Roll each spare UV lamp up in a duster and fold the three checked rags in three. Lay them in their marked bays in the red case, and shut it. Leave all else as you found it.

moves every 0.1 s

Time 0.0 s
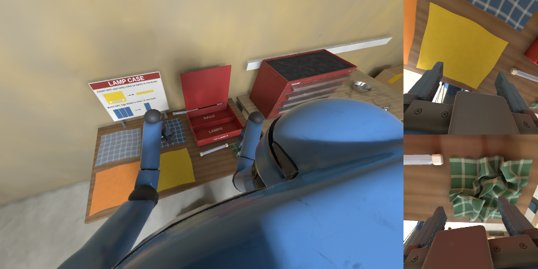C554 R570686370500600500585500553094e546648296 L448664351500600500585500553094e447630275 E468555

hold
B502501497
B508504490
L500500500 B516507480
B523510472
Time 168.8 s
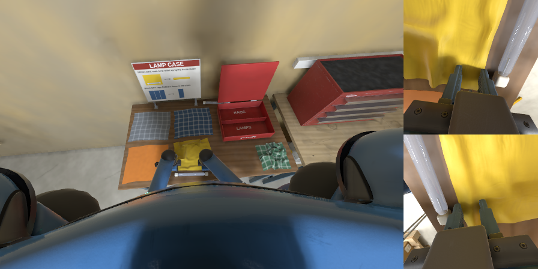C562 R506726308500600500497500600031e557649249 L456727307500600499504499400031e443648231 E494563

R500500500 L500501500
L500502500
hold
L500502499
R500501500500500500493 L500502499500500500490
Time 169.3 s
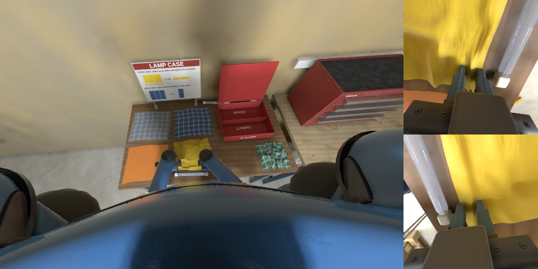C562 R506726308500600500497500600022e557649250 L456727307500600500504500400021e443648232 E494563

L500502499500500500490
L500502500500500500504
hold
R500501500500500500492 L500502500500500500496
R500501500500500500492
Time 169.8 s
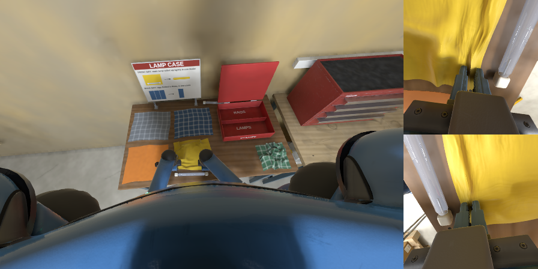C562 R506727308500600500497500600005e557649250 L457727308500600500504500400015e443648232 E494563

R500501500500500500504
hold
hold
hold
R500501501500500500495 L499502499500500500495
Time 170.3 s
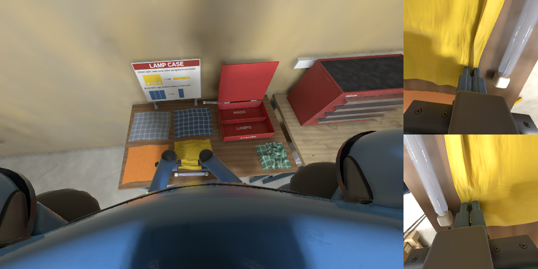C562 R506727308500600500497500600007e557649250 L457727308500600500504500400005e443648232 E494563

hold
hold
hold
R500501500
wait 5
R500498500 L500499499
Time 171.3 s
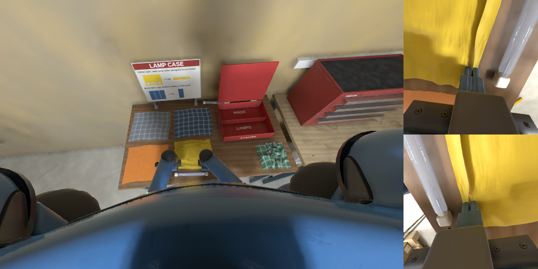C562 R505727308500600500497500600002e556649250 L456727308500600500504500400002e442648231 E494563

R500494499 L500495499
R500492499 L500492499
R500491498 L500491497
R501491496 L500491496
R501491495 L500491495
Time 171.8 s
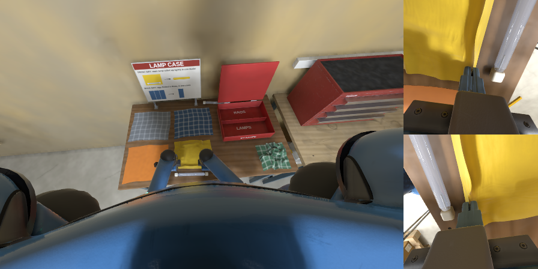C562 R506723307500600500497500600002e558649248 L457723306500600500504500400002e442648229 E494563

R502492492 L500492492
R503492490 L501493489
R503495489 L501495488
R503498488 L501497488
R502499488 L500499487
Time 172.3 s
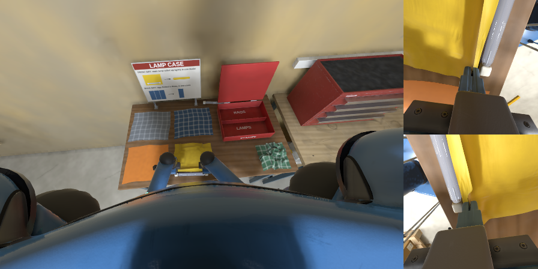C562 R507720302500600500497500600002e562648245 L457720301500600500504500400002e441647224 E494563

R502500488 L500500488
R502500489 L501501489
R501501491 L501501491
R501503493 L500502492
R501503494 L500503494
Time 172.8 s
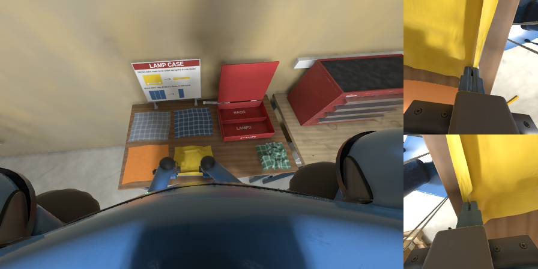C562 R507720296500600500497500600002e565647243 L458720295500600500504500400002e439645219 E494563

R501502496 L500502497
hold
hold
hold
R501500500500500500510 L499500500500500500510
hold
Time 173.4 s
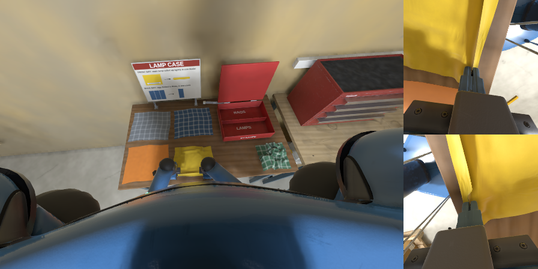C562 R507721295499600500497500600002e566647242 L458721294500600500504500400002e439645218 E494563

hold
R500500500
hold
hold
R500500500500500500512 L501500500500500500512
hold
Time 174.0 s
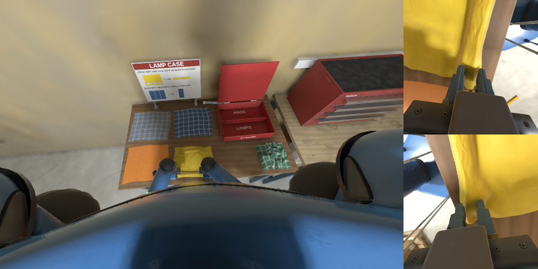C562 R508721295500600500497500600024e566647242 L458721294500600500504500400024e439645218 E494563

hold
hold
R500499500500500500512 L500499500500500500512
hold
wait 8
R500500501500500500507 L500500501500500500507
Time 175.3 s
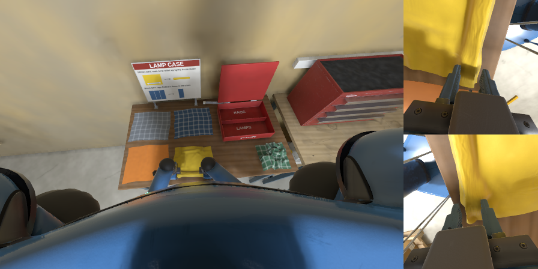C562 R508721295500600500497500600036e566647242 L458721294500600500504500400036e438645218 E494563

R499500501500500500513 L500500502500500500513
R499500502 L500499502
hold
L500499501
R500500500
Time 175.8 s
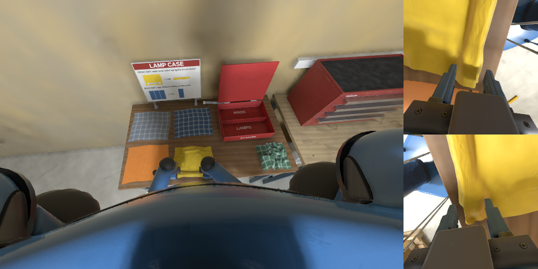C562 R507721296500600500497500600049e565647242 L458721295500600500504500400049e439645219 E494563

hold
L500500500
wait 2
R500501500 L500501500
R500503500 L500503500
R500505500 L500505500
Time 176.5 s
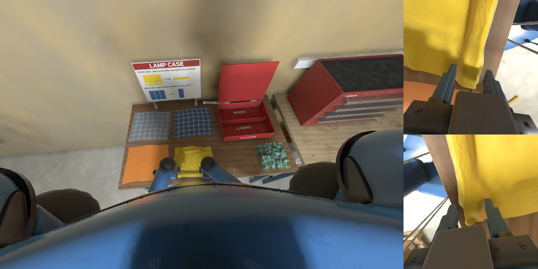C562 R507722296500600500497500600049e565647243 L458722295500600500504500400049e439645219 E494563

R500505500 L500506500
R500505500 L500506499
R500506500 L500505499
R500506500 L500505500
R500505500 L500505500
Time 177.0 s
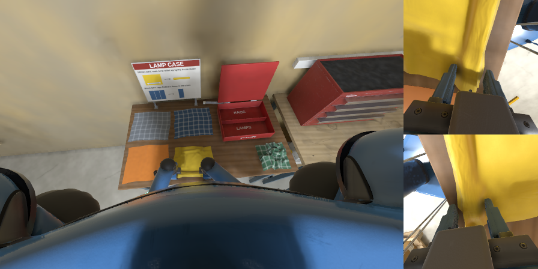C562 R507725296500600500497500600049e565647243 L458725295500600500504500400049e439646220 E494563

R500505500 L500505500
R500505500 L500505500
L500503500
hold
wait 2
R500502499 L500502500
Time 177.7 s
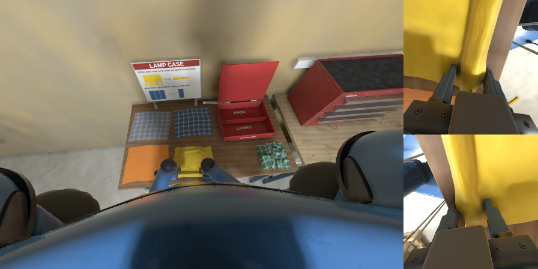C562 R507727296500600500497500600049e564647243 L458727295500600500504500400049e439646220 E494563

R500503500 L500503500
R500502500 L500502500
hold
hold
hold
R500501500499500500493 L500501500499500500493
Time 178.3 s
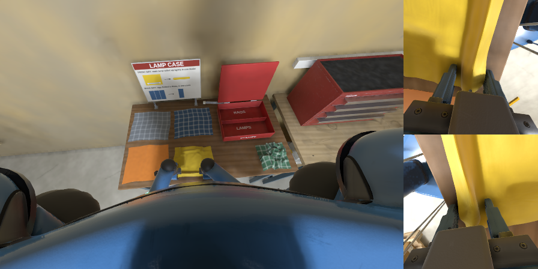C562 R507727296500600500497500600049e564648244 L458727295500600500504500400049e439646221 E494563

hold
hold
hold
hold
hold
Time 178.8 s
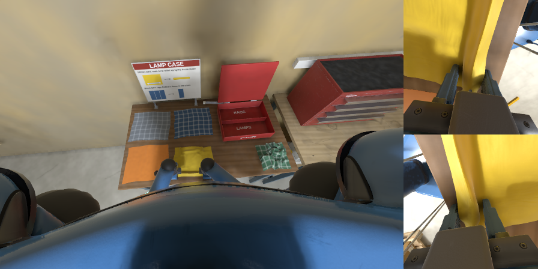C562 R507727296500600500497500600042e564648244 L458727295500600500504500400042e439646221 E494563

R500501500500500500494 L500501499500500500490
L500501499500500500490
L500501499499500500504
hold
hold
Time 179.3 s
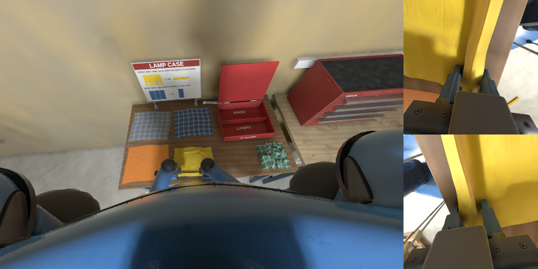C562 R507727296500600500497500600036e564648244 L458727295500600500504500400036e439646221 E494563

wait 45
R500501499499500500490 L500501500500500500490
R500501499499500500490 L500501500500500500490
R500501500500500500490 L499501500499500500490
hold
L500501499500500500503
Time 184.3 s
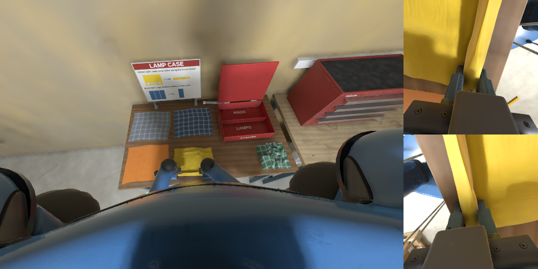C562 R507727296500600500497500600027e564648244 L458727295500600500504500400026e439646221 E494563

hold
hold
hold
R501501500499500500503
hold
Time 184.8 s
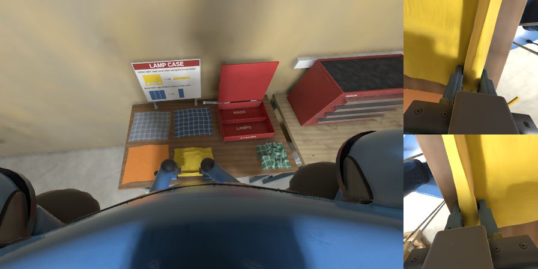C562 R507727296500600500497500600030e564648244 L458727295500600500504500400029e439646221 E494563

R500501500500500500497
hold
hold
R500501500500500500509
hold
